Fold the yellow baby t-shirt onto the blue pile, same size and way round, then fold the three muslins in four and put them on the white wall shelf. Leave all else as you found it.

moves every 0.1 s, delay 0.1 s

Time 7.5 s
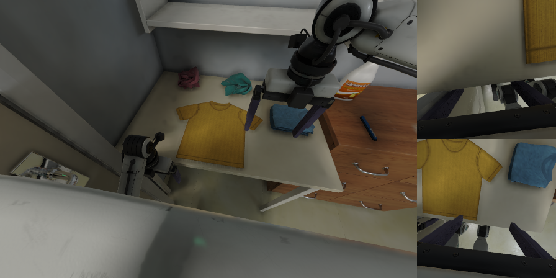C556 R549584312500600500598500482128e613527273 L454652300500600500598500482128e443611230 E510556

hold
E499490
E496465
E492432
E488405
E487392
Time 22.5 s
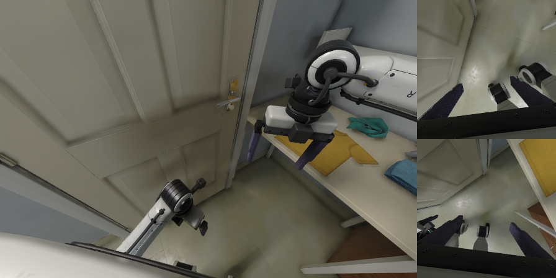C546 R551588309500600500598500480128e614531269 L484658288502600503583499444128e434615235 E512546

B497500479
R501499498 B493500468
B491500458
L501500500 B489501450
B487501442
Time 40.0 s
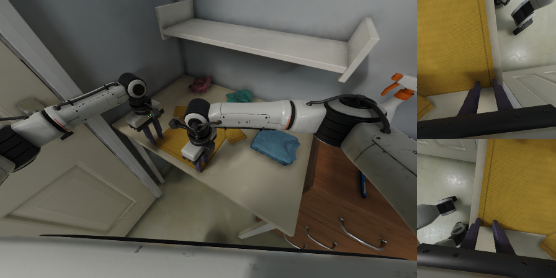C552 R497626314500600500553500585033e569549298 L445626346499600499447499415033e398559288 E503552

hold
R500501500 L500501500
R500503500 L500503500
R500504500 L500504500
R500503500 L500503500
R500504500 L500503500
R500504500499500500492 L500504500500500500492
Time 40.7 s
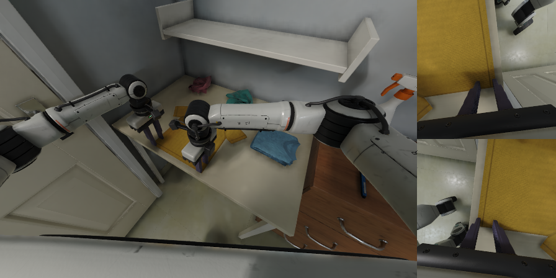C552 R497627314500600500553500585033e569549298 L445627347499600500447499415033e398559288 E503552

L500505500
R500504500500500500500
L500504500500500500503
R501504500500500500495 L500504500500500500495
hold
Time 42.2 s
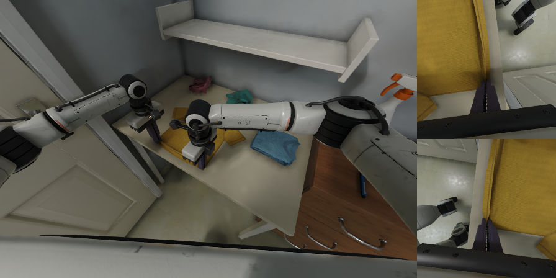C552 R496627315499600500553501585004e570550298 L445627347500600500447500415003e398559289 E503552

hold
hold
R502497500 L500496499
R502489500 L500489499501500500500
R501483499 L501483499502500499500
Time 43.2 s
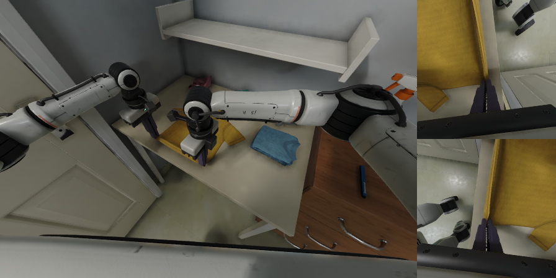C552 R498616313500600500553500585004e571544298 L446616345502600503447504415003e395556287 E503552

R502477497 L502476497502500499500
R503475497 L502476497502500498500
R503474495500500500500 L502474496503500498500
R503473495501500500500 L503473495504500497500
R504472495502500501500 L504472494504500497500
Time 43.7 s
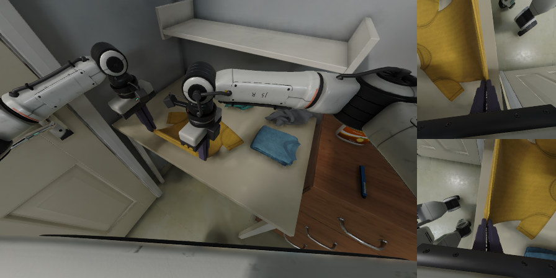C552 R499603311500600500553500585004e573537299 L447602343505600509447510416003e392551286 E503552

R504471494502500501500 L505471493504500497500
R505471492502500501500 L506471493505500497500
R506470492502500501500 L506471492505500497500
R506470491502500501500 L506470491505500496500
R506471491502500500500 L506470491505500496500e492488494
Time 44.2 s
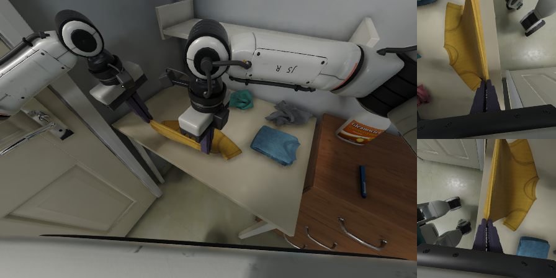C552 R502586308498600505553497585004e578528298 L450586340511598518448521417003e388547283 E503552

R505471491502500501500 L506471491505500497500
R505471491502500501500 L506472492505500497500
R505472492 L505472492505501496500
R505473493501500501500 L504473493505501496500
R504474494502500501500e506480493 L504474494505500497500
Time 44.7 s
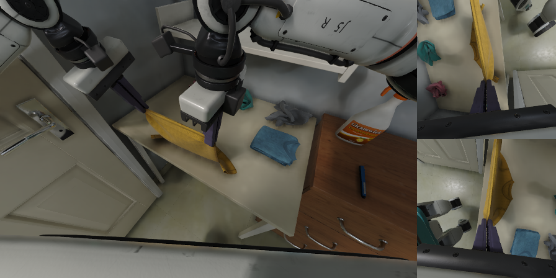C552 R505570303496599509553494585004e580520296 L453570335517594528450533420003e385542281 E503552

R503475494502500501500e506474491 L505475494504500497500
R502476495502500501500e505478492 L503476495504500497500
R502478495502499501500 L502477496505500497500
R502479495502499501500 L503480496504500497500
R503480496502500501500 L503480496504500498500
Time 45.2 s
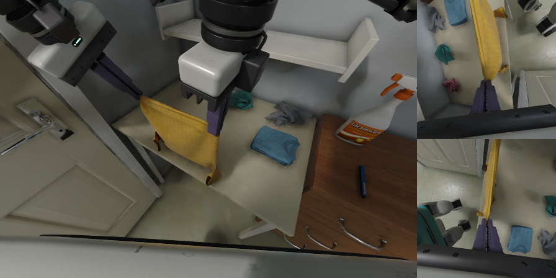C552 R506556300494599514553492585004e583509292 L455556332523590537452543423003e384537280 E503552

R502481497501500501500 L502481496504500498500
R501482497501500501500 L502482496504500497500
R501483497501500501500e503484491 L501482497504500497500
R502484497502500501500e506480488 L501484497503500498500
R502490498e504488492 L501491498
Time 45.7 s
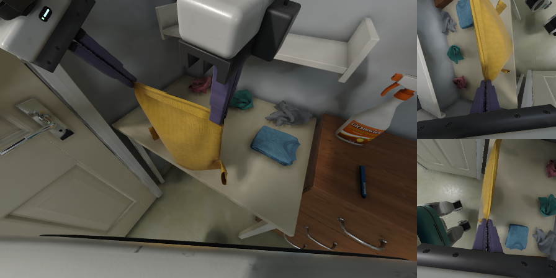C552 R507545297492598516553490584004e584502288 L456545329527586544455551427003e383534279 E503552

L501497500
hold
L500500500501500500500
L500500500
hold
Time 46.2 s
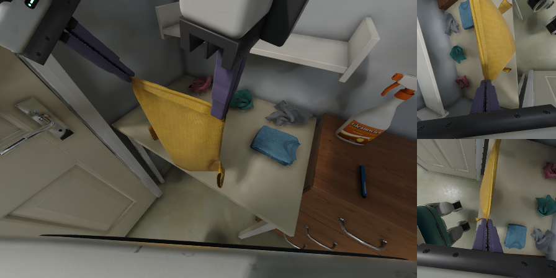C552 R508543297491598518553490584004e586499286 L456542329527585544455552428003e384533279 E503552

hold
hold
hold
hold
hold
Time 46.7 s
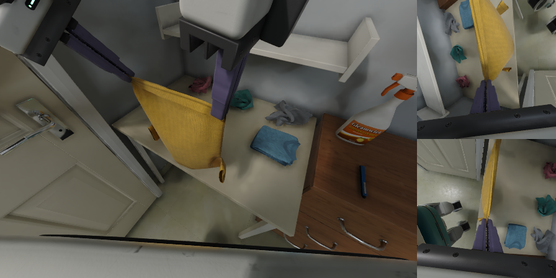C552 R508543297491598518553489584004e585499287 L456543329527585545455553428003e383533279 E503552

hold
hold
hold
hold
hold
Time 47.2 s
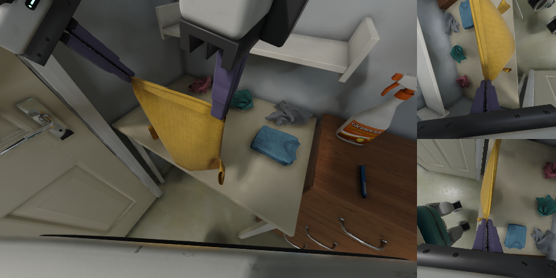C552 R508543297491598518553490584004e585499287 L456543329527585545455553428003e383533279 E503552

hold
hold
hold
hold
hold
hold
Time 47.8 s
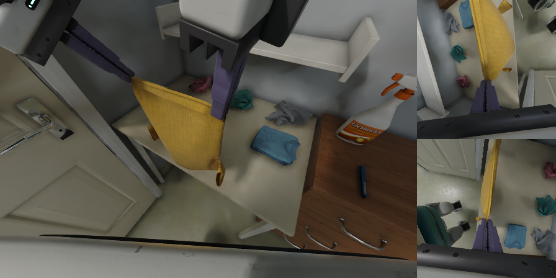C552 R508543297491598518553490584004e585499287 L456543329527585545455553428003e383533279 E503552

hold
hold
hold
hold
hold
R502504504 L502505504
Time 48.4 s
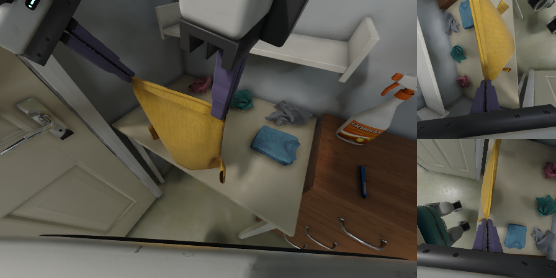C552 R508543297491598518553489584004e585499287 L456543329527585545455553428003e383533279 E503552

R505509508500501499500 L505509508500500499500
R506511510 L507511510
R506511510 L506511511501500499500
R507511510501501500500 L506511510
R507511510501502499500 L506511510501501499500
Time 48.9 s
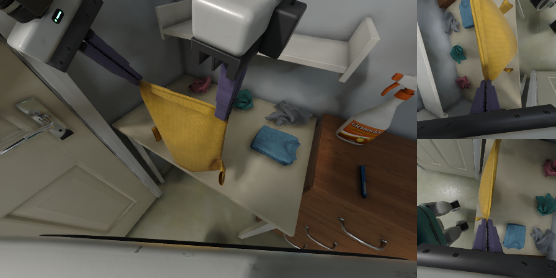C552 R510547301492598518553489584004e587502287 L459547333528585545456553428003e384536280 E503552

R506512510 L507512511
R506512511500501499500 L506512511502500499500
R508513511501501499500 L507512511
R508513512501501498500 L507513511
R508514512501501498500 L508514512501500499500
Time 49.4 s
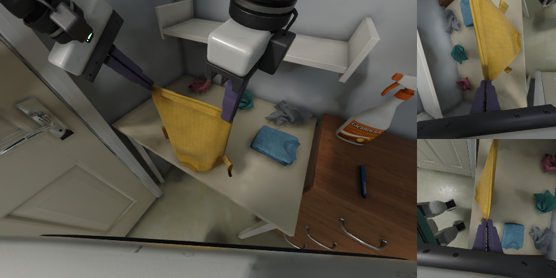C552 R514554307494598519555487582004e591507288 L463554339530583547456555429003e386539282 E503552

R508515513501502498500 L508515513502500499500
R508515513501502498500 L508515514502500499500
R508515514502501498500 L509516514502500499500
R509517515502501499500 L509517514502500499500
R509517515501502499500 L509517515502500499500
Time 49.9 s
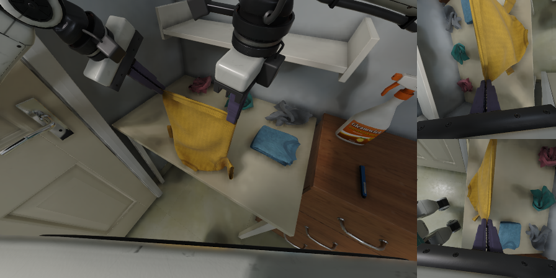C552 R519562314499598521557483581004e592511289 L467562347531582548456557431003e388544284 E503552

R510518515501502498500e504505500 L510517515502500499500e505506503
R510518516502502498500 L510518515502500499500
R510518516502502498500 L510518516502500499500
R511519516502502498500 L510519517502500499500
R510519517502502498500 L510519517502500499500
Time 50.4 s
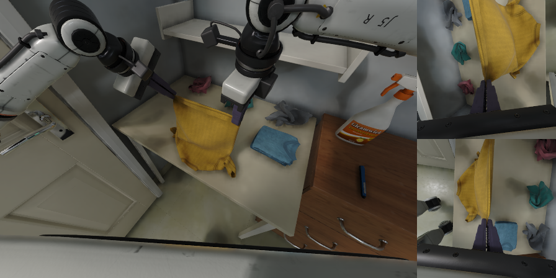C552 R524573323503597523559480578004e595516290 L473573355532580551457560432003e392549286 E503552

R510519517 L510519516502499499500
R511519517502501498500 L511519517502499499500
R511519517502502498500 L511519517502500499500
R510519516502502498500 L510520516
R510519517502502498500 L510520516502500499500
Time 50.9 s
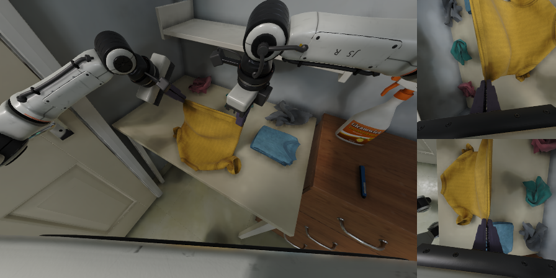C552 R530584332507596526560476576004e596521290 L479584365533578553459563434003e397555289 E503552

R511520517502502498500 L510519517502500498500
R510519516502502498500 L510519516502500498500
R510519515502502498500 L510519515
R510519515502502498500 L510519515502500499500
R509518515 L509518515
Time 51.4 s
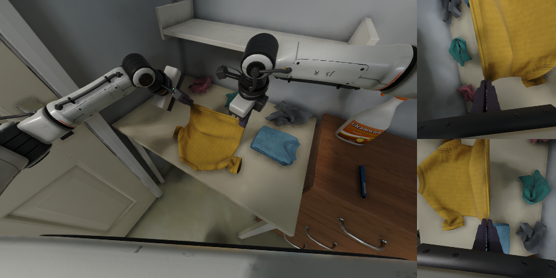C552 R536595342512595528562471573003e596527291 L485595374535576555460565435003e404560291 E503552

R508518514502501499500 L508518514502500499500
R508517514502502498500 L509517513
R508517513501502498500 L508517513502499499500
R508516513501501498500 L508516513
R507516512502501498500 L507516512502500499500
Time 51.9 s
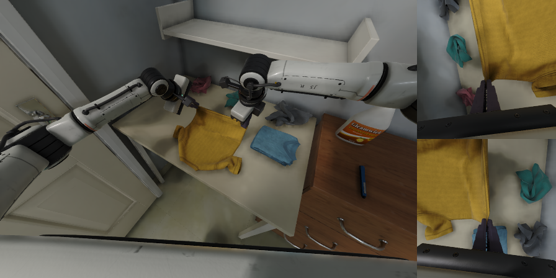C552 R540604349515594530563468570003e595532292 L489604381536574556461567437003e410565293 E503552

R507515511502502499500 L507515511
R507514510501502499500 L507514510
R507514511501501498500 L506513510501500500500
R507513510501501498500 L506513510502500499500
R506513509502501499500 L506513510
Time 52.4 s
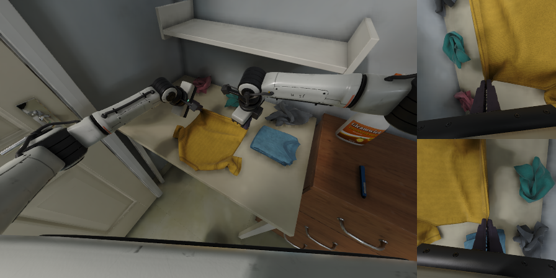C552 R544612355519593531564465568003e593536293 L493613387537573558461568438003e417568295 E503552

R506512510502501500500 L506513510
R506512510502501500500 L506512510
R505511509502501499500 L505511509501500499500
R506511508502501499500 L506510509
R505510508 L505510508
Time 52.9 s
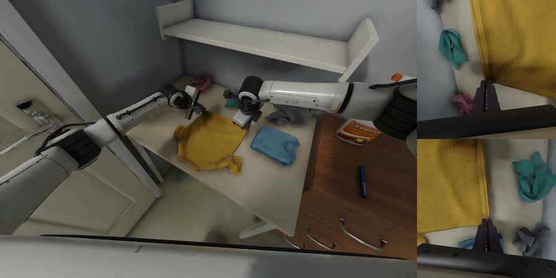C552 R548620361521592533565461566004e591540294 L497620393538572559462570439003e423570296 E503552

R503506506501500500500 L503506505501500500500
hold
hold
hold
hold
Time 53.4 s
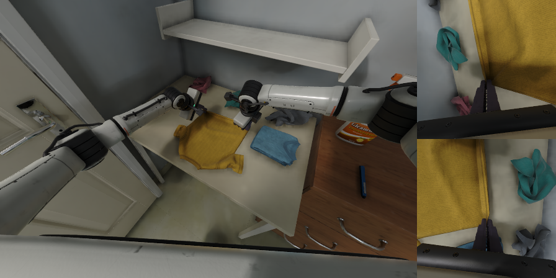C552 R550623364522591534565460565004e591541294 L498623396538571559462571440003e427570296 E503552

R501500500500500500519 L500500500500500500519
hold
R500500500
hold
hold
hold
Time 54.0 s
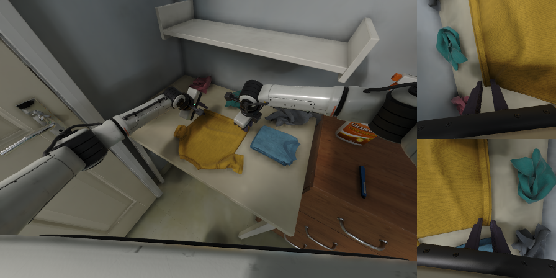C552 R550623364522591534565460565023e591541294 L498623396538571559462571440022e427570296 E503552

hold
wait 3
R500500500500500500504 L500500500500500500504
hold
R500500501 L501500501
R504499506 L504499506
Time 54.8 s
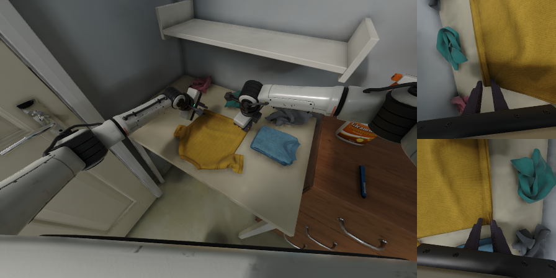C552 R550623364522591534565460565027e591541294 L498623396538571560462571440022e426570296 E503552

R507499511500500500504 L507497512500499500508
R508498512 L507496513
R507495510500501500500 L506493512
R506487507 L504486509498499500500
R505481504501502501504 L502481506497498501504
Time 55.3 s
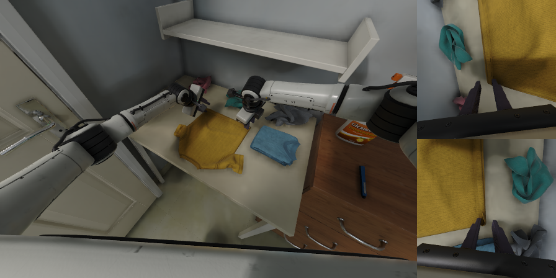C552 R553622368522591534565460565031e590541294 L501622400538571560463570440030e433568299 E503552

R506478502501504502500 L501479504496497501500
R505477499500506503500 L499480502494496500500
R504479494499509504500 L496482499492493498500
R504481490498512505500 L493483497492491497500
R503484485497513506500 L490485496492491497500
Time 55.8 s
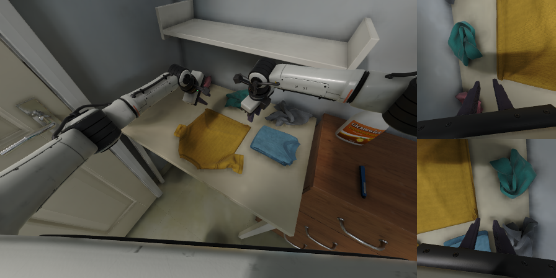C552 R556610368521592532573463558035e593536293 L501611403534577555468564430034e438560302 E503552

R503485482498512506500 L488488494491491498500
R503487479498511506500 L487489492492491498500
R502489478498511505500 L486491491493492498500
R501491478498510504500 L485493491493493498500
R500493478498508504500 L486495491493493498500
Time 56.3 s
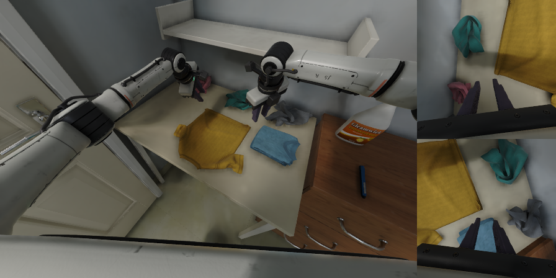C552 R557603359517595525587474542035e600532290 L495604399529582549483555418034e435556303 E503552

R501495478498508504500 L486496490494494498500
R501496480498507504500 L487497490495495499500e487496499
R500497488499504502500 L492499494
hold
hold
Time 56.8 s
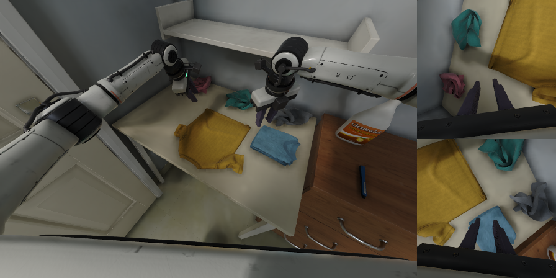C552 R557599348513597521594481529035e606531286 L488601394526586543494546411034e429554303 E503552

L500501500
L500500500499499500500
R499501498499502501500 L499501498498496499500
R498501496499504502497 L498501497496493499497
R497501495499505502500 L496501496495492500500
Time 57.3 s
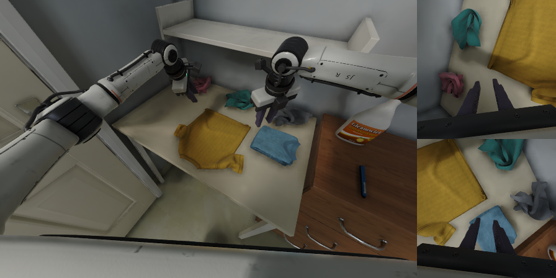C552 R557599347513597520594482527035e606531286 L488602394526587542497544410034e430554303 E503552

R497501494498505502500 L495500494494491499500
R495502492498506502500 L494501492494490499500
R494502490498507502500 L493502490493489499500
R493503488498507503500 L492503488492488499500
R491504485498507503496 L491503485492487499497
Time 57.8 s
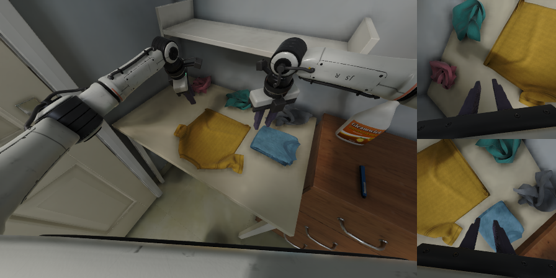C552 R555600344511598516597486518035e606532286 L485602390521591537513535407031e431553303 E503552

R489505483498508503500 L490504483492486499500
R488505481498508503500 L488505481491485499500
R487506480497508503500 L487506479490486499500
R487507479497509503497 L488506478491486499500
R486508479497508503500 L487506479491486500500
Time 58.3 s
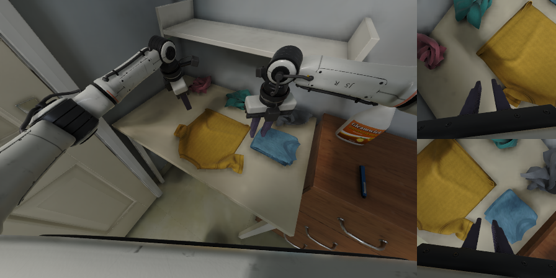C552 R549603334507599510600492502029e607534286 L479605380514596525541518410028e427554303 E503552

R486509479497508503500 L487506479491487500497
R485511478497509503500 L488509477491489502500
R484514478497509503500 L488513476491491503500
R484516479497509503500 L489514475491492504500
R484517479497509502497 L490515475492492504500
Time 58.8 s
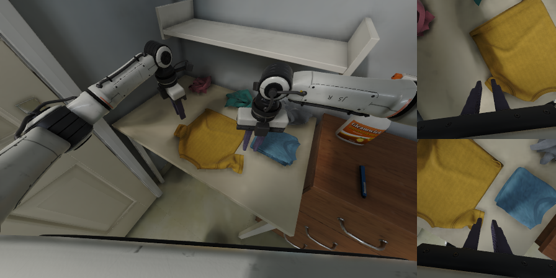C552 R540608321503600504599498485026e606537286 L472609368507599512561505421025e423558301 E503552

R484517479497508502500e495506503 L490515476493493504500
R485515481498506502497e497505502 L491514478493494503500
R492509489499503501497e498505501 L495509487e496501499
R497503497499501501497 Le498498500
L500499500499500500500
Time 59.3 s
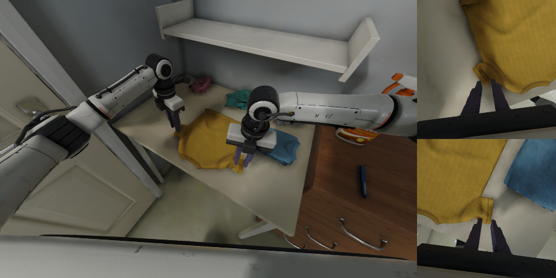C552 R533616312500600500596500473023e604541288 L467617356500600500569500428025e420561298 E503552

hold
hold
L500500500
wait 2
L499500500500496500497
R500500499 L499501500500492500500
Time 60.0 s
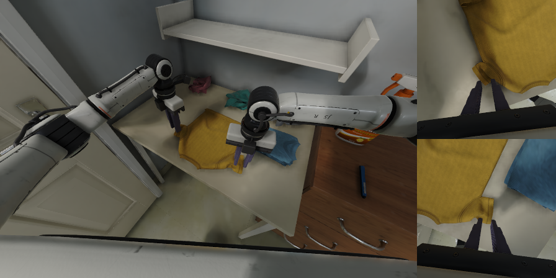C552 R533617312499600500596500473023e604542287 L467617356500600499569499428025e420561298 E503552

L499501499500491500500
R500501499 L499501499500490500500
R500503499 L499502499500488501500
R500504499500500499497 L499502499500486501496
R500504499 L499503500501485500500
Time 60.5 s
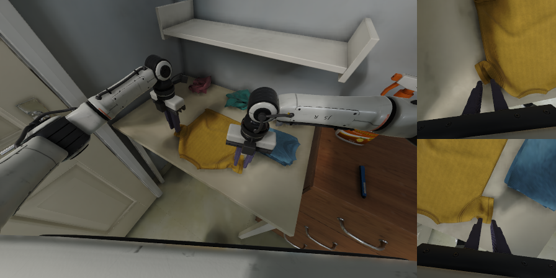C552 R533617311499600500596500473023e604542287 L466617356500600500580499440022e420562298 E503552

R500505499 L499504500501485500500
R500506499 L499504500500486500500
R500507499 L500505500500487500500
R500508500 L500509500500489500500
R500510500 L500512500500492500500
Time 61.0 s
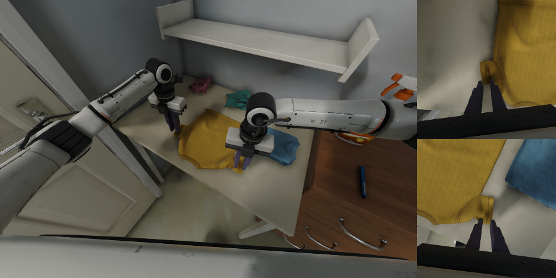C552 R533620311500600500596500473020e603543288 L466619356500600500595500467018e420565297 E503552

R499512500 L500514500500493500500
R499512499 L500514500500494500500
R500507500 L500509500
L500503500500500500497
hold
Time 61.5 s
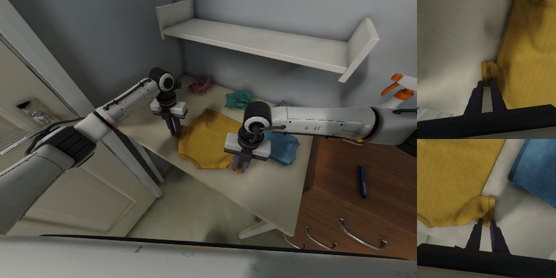C552 R532626310500600500596500473020e603546288 L466626356500600500598500479018e421568296 E503552

hold
hold
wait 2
R500501500
R500503500 L500502500
R500504499 L500503500
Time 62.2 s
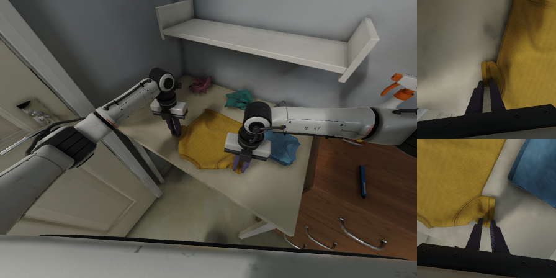C552 R532626311500600500596500473020e603546288 L466626356500600500598500479015e421568296 E503552

R500504499 L500504500
R500503500 L500503500
R500503500 L500503499
R500504500500500500492 L500504500500500500496
L500504500
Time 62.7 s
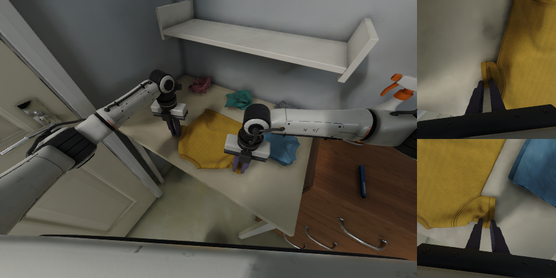C552 R532627311500600500596500473020e602547288 L466627356500600500598500479015e421568296 E503552

hold
hold
hold
hold
R501503500500500500497 L499504500500500500497
